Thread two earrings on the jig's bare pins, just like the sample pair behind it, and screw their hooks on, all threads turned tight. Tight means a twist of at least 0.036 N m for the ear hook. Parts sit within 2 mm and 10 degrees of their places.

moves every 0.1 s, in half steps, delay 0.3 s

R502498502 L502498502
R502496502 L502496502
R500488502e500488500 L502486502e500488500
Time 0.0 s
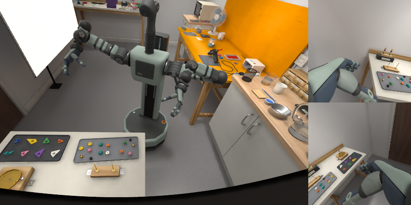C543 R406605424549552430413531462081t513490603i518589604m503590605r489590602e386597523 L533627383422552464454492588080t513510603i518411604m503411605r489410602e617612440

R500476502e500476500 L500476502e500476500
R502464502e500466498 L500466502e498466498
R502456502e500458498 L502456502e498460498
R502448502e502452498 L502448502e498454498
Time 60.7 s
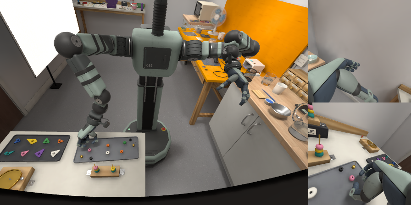C543 R439660342517594470413500451012t514522590i514557591m506536562r492534555e431555383 L585580357443552437423492563080t513510603i518411604m503411605r489410602e640565443

hold
R500506490
R501516478
R501524484
R501526496
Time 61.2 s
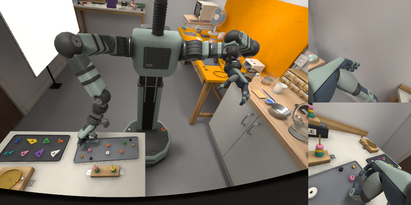C543 R439660342516594470413500451012t514522590i514557591m506536562r492534555e431555383 L586580357443552437423492563080t513510603i518411604m503411605r489410602e640565443

R500522500
R498514502
R498506502
hold
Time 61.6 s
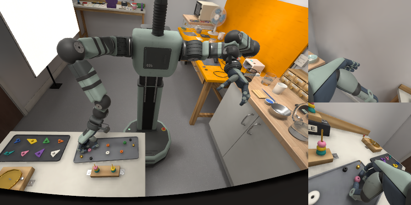C543 R440665338516594470413500451012t514522590i514557591m506536562r492534555e433559381 L586580357443552437423492563080t513510603i518411604m503411605r489410602e640565443

R500500502
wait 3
Rt500503500i500497500
Rt500505500i500495500
hold
Ri500495500
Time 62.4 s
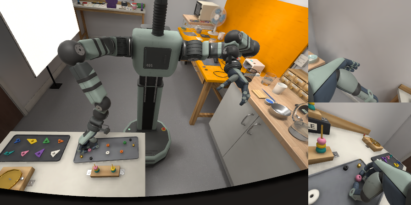C543 R439667338516594470413500451012t514522590i514557591m506536562r492534555e433561380 L586580357443552437423492563080t513510603i518411604m503411605r489410602e640565443

Ri500495500
Rt500498499i500499499
Rt500501499i500497498m500500498r500500499
Rt501505498i501496497m500500497r500500497
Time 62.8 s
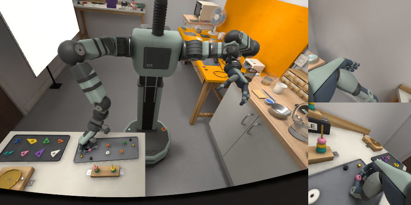C543 R439667339516594470413500451006t514526590i515552592m506536562r492534555e433561380 L586580357443552437423492563080t513510603i518411604m503411605r489410602e640565443

Rt501503499i501498499
Ri500499500m500500497
Rm500500497r500500498
Ri500498500r500500498
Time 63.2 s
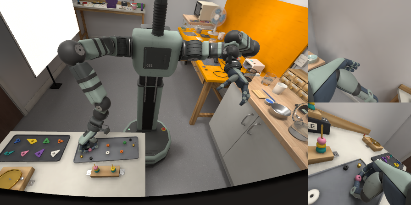C543 R439667338516594470413500451005t514526590i515551590m506536560r492534553e433561380 L586580357443552437423492563080t513510603i518411604m503411605r489410602e640565443

Rr500501498
R500488500
R504468499
R523454488
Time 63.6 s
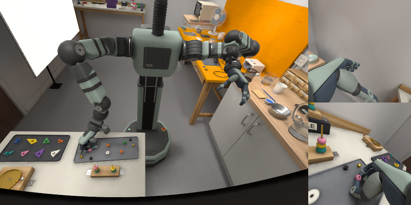C543 R439667338516594470413500451005t515526590i515551591m506536557r492534551e433561380 L586580357443552437423492563080t513510603i518411604m503411605r489410602e640565443

R554450468
R578450451
R589450443
R591452443
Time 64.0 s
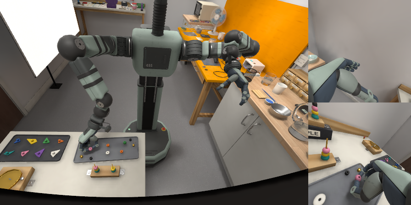C543 R443660336516594470413500451005t515526590i515551591m506536557r492535550e434556381 L585580357443552437423492563080t513510603i518411604m503411605r489410602e640565443

R589452447
R575458454
R552470468
R530484482500498498500t500502500i501497499m500501499
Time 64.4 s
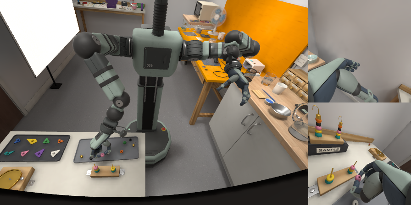C543 R463649323516594470413500451005t515526590i515551591m506536557r492535550e449552378 L586581357443552437423492563080t513510603i518411604m503411605r489410602e640565443

hold
R498498502i500497499
Rt500503499
R498498502
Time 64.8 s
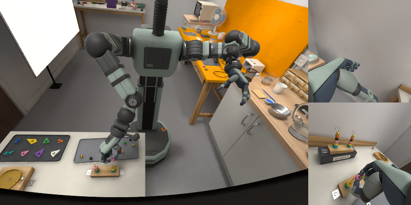C543 R473644317517594470413500451006t515526590i515551591m506537556r492535550e459551378 L586580357443552437423492563080t513510603i518411604m503411605r489410602e640565443

hold
hold
hold
hold
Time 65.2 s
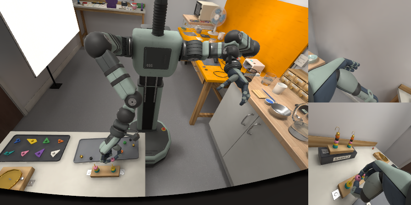C543 R473643317517594470413500451006t515525590i515551591m506537556r492535550e459550378 L586580357443552437423492563080t513510603i518411604m503411605r489410602e640565443

R495506495
R493514486
R494516489
R498514498
R498514502
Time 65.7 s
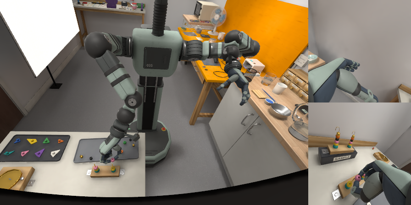C543 R473644316517594470413500451006t515525590i515551591m506537556r492535550e459551377 L586580357443552437423492563080t513510603i518411604m503411605r489410602e640565443

R498518502
R498532502
R498542502
R498536502
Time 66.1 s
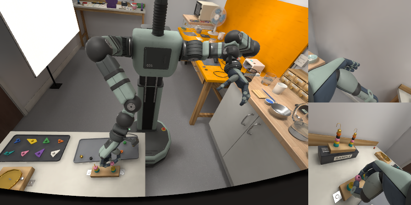C543 R473648314517594470413500451006t515525590i515551591m506537556r492535550e460554376 L586581357443552437423492563080t513510603i518411604m503411605r489410602e640565443

R498524502
R500510502
hold
R497500504
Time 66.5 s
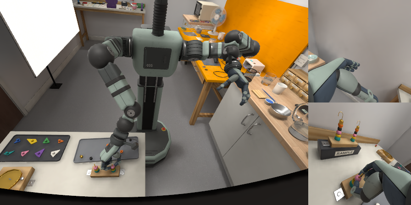C543 R473655314517594470413500451006t515526590i515551591m506537556r492535550e461560375 L586580357443552437423492563080t513510603i518411604m503411605r489410602e640565443

hold
hold
hold
Rt500502500i500499500
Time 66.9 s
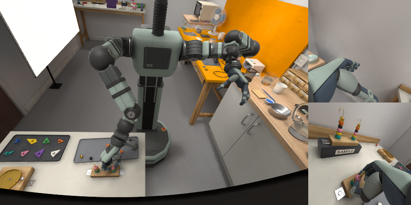C543 R473657314517594470413500451006t514526590i515551591m506537556r492535550e462561374 L586580357443552437423492563080t513510603i518411604m503411605r489410602e640565443

Rt500500501i500499500
Rt500499500i500501500
hold
Rt500499499i500502499
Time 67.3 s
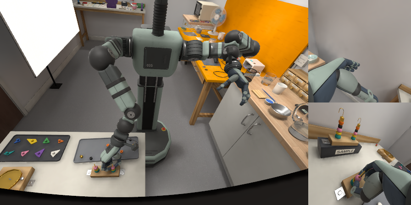C543 R473657315517594470413500451006t514526590i515551592m506537556r492535550e462561374 L586580357443552437423492563080t513510603i518411604m503411605r489410602e640565443

Rt500498500i500502500
Rt499495501i499504500
Rt499497500i499504500m500500501r500500501
Rt500499500m500499503r500499503
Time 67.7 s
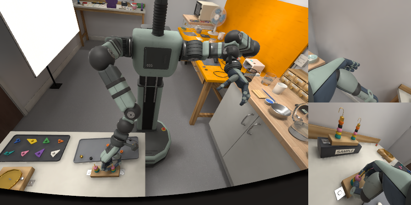C543 R473657315517594470413500451008t514524590i515552591m506537556r492535550e462561374 L586580357443552437423492563080t513510603i518411604m503411605r489410602e640565443

Rm500500505r500499504
Rr500499504
Rm500500503
R498484502
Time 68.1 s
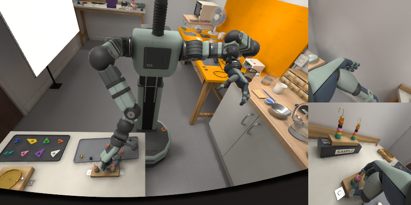C543 R473657315517594470413500451013t514521590i514557591m506537558r492534552e462561374 L586580357443552437423492563080t513510603i518411604m503411605r489410602e640565443

R498462502m500500501
R500448508500502500500
R506444522500506500500
R516468550500516500500
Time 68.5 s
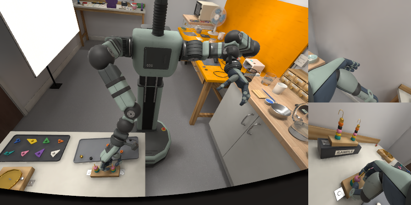C543 R472655314517594470413500451013t514522590i514557591m506537562r492533555e461560374 L586580357443552437423492563080t513510603i518411604m503411605r489410602e640565443

R530508584502528502500e537508497
R537534606504534503500e566518497
R540540612504534501500e593512507
R537540610504536501500e599508516
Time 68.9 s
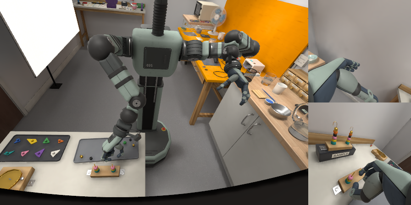C543 R475646322514594469409500458013t514522590i514557591m506537562r492534555e462552377 L586580357443552437423492563080t513510603i518411604m503411605r489410602e640565443

R535538609504536503500e587520516
R528532592502530502500
R521524568502522500500
R510514541502514498500
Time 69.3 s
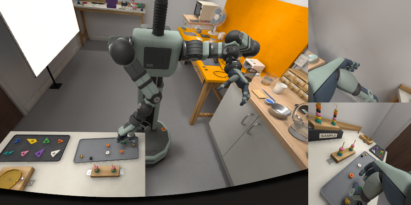C543 R484655346505595469401500483013t514522590i514557591m506537562r492534555e480555378 L586581357443552437423492563080t513510603i518411604m503411605r489410602e640565443

R503506517
hold
hold
hold
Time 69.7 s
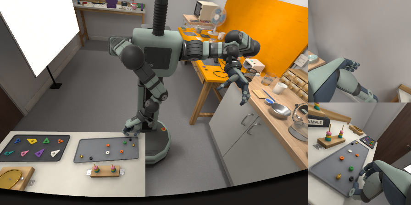C543 R488660358501595469400500498013t514522590i514557591m506537562r492534555e488560380 L586580357443552437423492563080t513510603i518411604m503411605r489410602e640565443

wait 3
R492506488t500501500
R490514480t500503499i500497499
R491522484t500501500i500499500
R495526495t500501500i500499500
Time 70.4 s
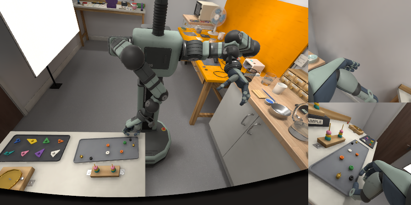C543 R488660358501595469400500498013t514522590i514557591m506537562r492534555e488560380 L586580357443552437423492563080t513510603i518411604m503411605r489410602e640565443

R498522502t500503499i500497499m500500499r500500499
R499514504t500499500i500500501m500500501r500500501
R500506502t500500501
Rt500499501i500501501r500500501
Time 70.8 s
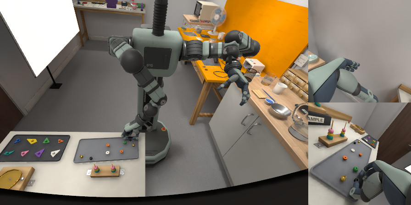C543 R487665355501595470400500498010t514523590i514555591m506537562r492534555e488564379 L586580357443552437423492563080t513510603i518411604m503411605r489410602e640565443

hold
R498500502
Rt500501500i500498500
Rt500505500i500495500
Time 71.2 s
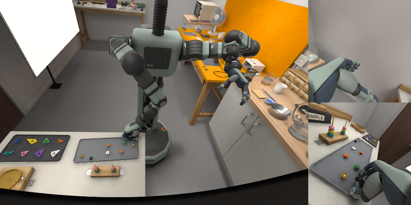C543 R487666355501595469400500498010t514524591i515555592m506537563r492533556e489566378 L586580357443552437423492563080t513510603i518411604m503411605r489410602e640565443

hold
Ri501495500
Ri500495500
Rt500498499i500498499m500500499
Rt501501498i501497497m500500498r500500498
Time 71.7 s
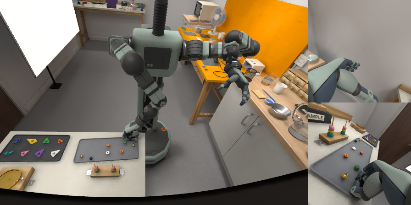C543 R487667355501595469400500498004t514528591i515551592m506537563r492533556e489566378 L586580357443552437423492563080t513510603i518411604m503411605r489410602e640565443

Rt501504497i501495496m500500497
Rr500500497
Rt501506498i501495499m500500497
Rt500503499i500497499r500500498
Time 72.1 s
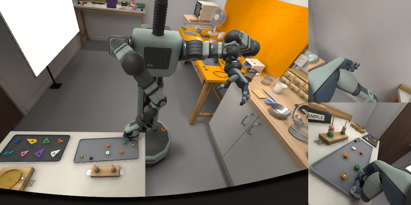C543 R487667355501595469400500498004t515527590i515549591m506537561r492534555e489566378 L586580357443552437423492563080t513510603i518411604m503411605r489410602e640565443

Rt500502500i500498500m500500497r500500498
Rr500500498
R498496502m500500498r500501498
R496478499
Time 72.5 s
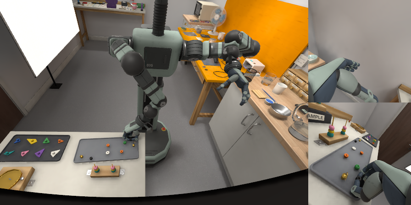C543 R487667355501595469400500498003t515527590i515549591m506537558r492534552e489566378 L586580357443552437423492563080t513510603i518411604m503411605r489410602e640565443

R493454494498498500500
R480430479498492500500
R463414460500486500500
R449420439500478500500
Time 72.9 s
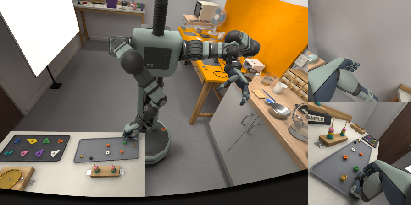C543 R487663355501595469400500497003t515527590i515549592m506537556r492534550e488564379 L586580357443552437423492563080t513510603i518411604m503411605r489410602e640565443

R436438424500472500500
R428462412500470500500
R426482405500468500500
R425494407500468500500
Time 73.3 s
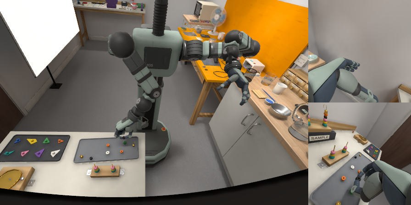C543 R478647344505595469401500484003t515527590i515549592m506537556r492535550e479549380 L586580357443552437423492563080t513510603i518411604m503411605r489410602e640565443

R428500414498470500500t500503499i500497498r500501499
R442502433498476500500i501496498m500500499
R462500457498482500500t501504498m500500498r500501498
R480498479t501505498i501495498
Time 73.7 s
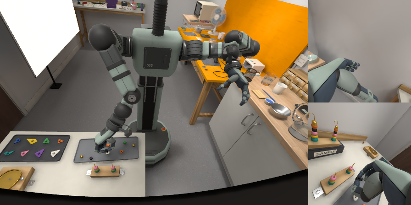C543 R463643323511595472407500462003t515527590i515549592m506537556r492535550e463545380 L586581357443552437423492563080t513510603i518411604m503411605r489410602e640565443

Rt501506498m500501498r500501498
R500500502500500500500i501495498
hold
hold
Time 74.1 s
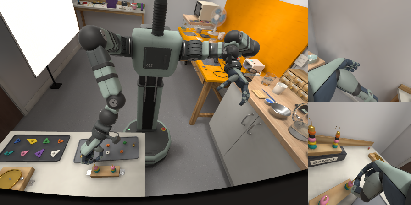C543 R456644315514595472412499452003t515527590i516548591m506537554r492536548e455546380 L585580357443552437423492563080t513510603i518411604m503411605r489410602e640565443

hold
hold
hold
R496506497
R493514493
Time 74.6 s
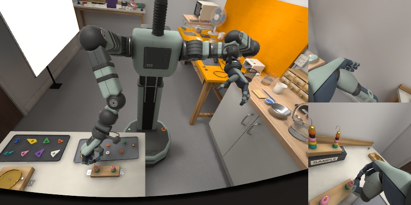C543 R456644315514595473412499452003t515528590i516549592m506538553r492536547e455546380 L586580357443552437423492563080t513510603i518411604m503411605r489410602e640565443

R493518494
R496516499
R500520502
R500526502
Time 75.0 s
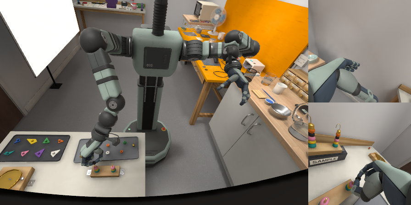C543 R455646314514595473412499452003t515528590i516549592m506538553r492536547e455548379 L586580357443552437423492563080t513510603i518411604m503411605r489410602e640565443

R500526502
R498522502
R498512502
hold
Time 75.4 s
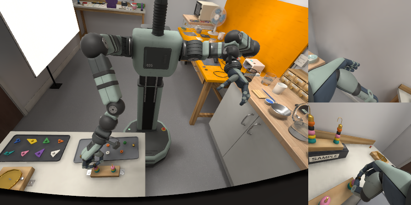C543 R455651314514595473412499452003t515528590i516549592m506538553r492536547e456552377 L586580357443552437423492563080t513510603i518411604m503411605r489410602e640565443

hold
hold
Rt500502499i500497498
Rt500500499i500499500
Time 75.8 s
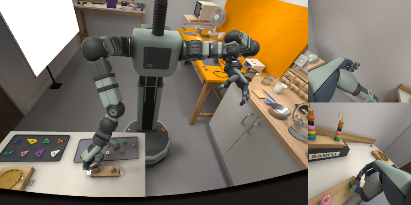C543 R455653314514595472412499452003t515528590i516548592m506538553r492536547e456554376 L586580357443552437423492563080t513510603i518411604m503411605r489410602e640565443

Rt500499500i500501500
hold
Rt500499500i500501500
Ri500502500
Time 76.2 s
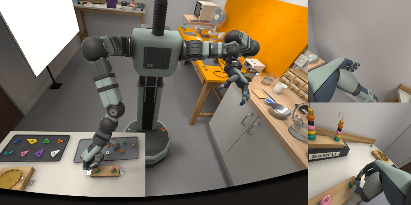C543 R455653314514595473412499452004t515527590i516549592m506538553r492536547e456554376 L586580357443552437423492563080t513510603i518411604m503411605r489410602e640565443

Rt500495501i500506500
Rt500495500i499507499m500499504r500499504
Rt500497500m500500505
Ri499502500r500499504
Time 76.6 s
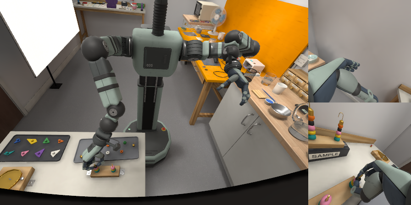C543 R455653314514595473412499452006t515526590i516551592m506538553r492536547e456554376 L586580357443552437423492563080t513510603i518411604m503411605r489410602e640565443

Rt500501500m499500505r500499504
Rr500499504
R498486502m500499504
R498464502r500499502
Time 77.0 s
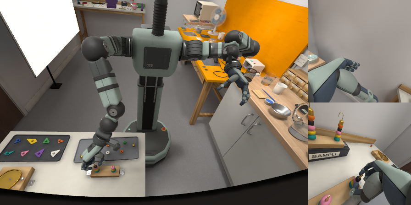C543 R455653314514595473412499452013t515522590i515557591m506538558r492535551e456554376 L586580357443552437423492563080t513510603i518411604m503411605r489410602e640565443

R500460520500498498500
R504478550500494498500
R507504577500490500500
R509530596498488500500
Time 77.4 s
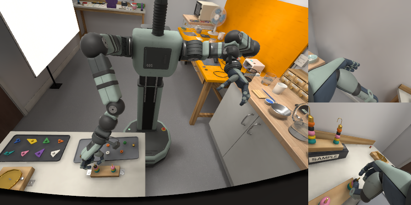C543 R455649314514595472412499452012t515522590i515557592m505537562r492534555e456551377 L586580357443552437423492563080t513510603i518411604m503411605r489410602e640565443

R509544604498488500500
R509546604500488500500
R508540589500490500500e505528487
R505528564500492498500e504526489
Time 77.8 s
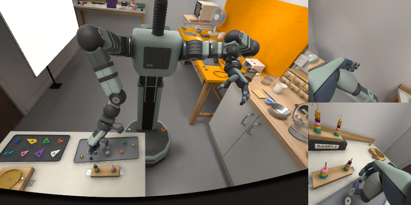C543 R457652331517595473416500446012t515522590i515557592m506537562r492534555e453546380 L586580357443552437423492563080t513510603i518411604m503411605r489410602e640565443

R502518541500494498500
hold
R499502506
hold
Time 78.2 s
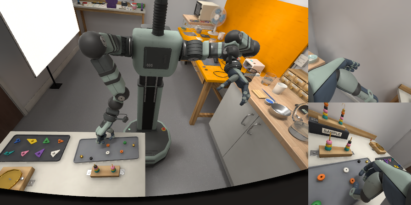C543 R459659348520595475420500440012t515522590i515557592m506537562r492534555e454551378 L586580357443552437423492563080t513510603i518411604m503411605r489410602e640565443

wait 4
R500506488
R502516478
R502524482
R499528494
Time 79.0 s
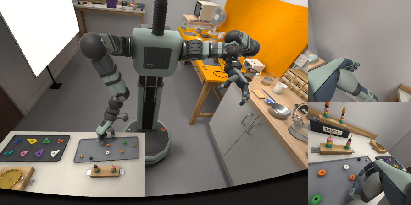C543 R459660349520595475421500439012t515522590i515557592m506537562r492534555e455551377 L586580357443552437423492563080t513510603i518411604m503411605r489410602e640565443

R498522500
R500514502
R500508502
hold
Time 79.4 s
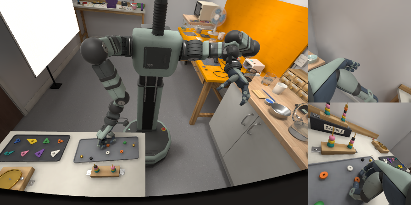C543 R460665345520595475421500439012t515522590i515557592m506537562r492534555e456556376 L586580357443552437423492563080t513510603i518411604m503411605r489410602e640565443

R497500504
hold
Rt500501500i500499500
Rt500505500i500495500
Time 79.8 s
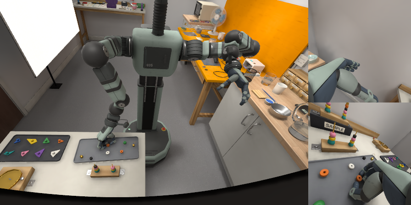C543 R460667345520595475421500439011t515522590i515556591m506537562r492534555e456558375 L586580357443552437423492563080t513510603i518411604m503411605r489410602e640565443

hold
Ri500495500
Ri501495500
Rt500498500i500499500
Rt500501499i500497499m500500498r500500499
Rt500503498i500496498m500500497r500500497
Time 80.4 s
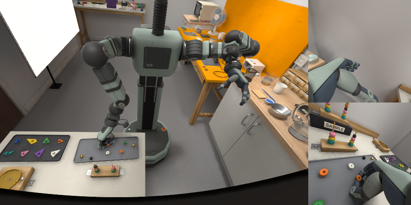C543 R460667346520595475421500439005t515526590i515552591m506537562r492534555e456558375 L586580357443552437423492563080t513510603i518411604m503411605r489410602e640565443

Rt500502499i500498499
Rt500503499i500498499m500500497
Rm500500497r500500498
hold
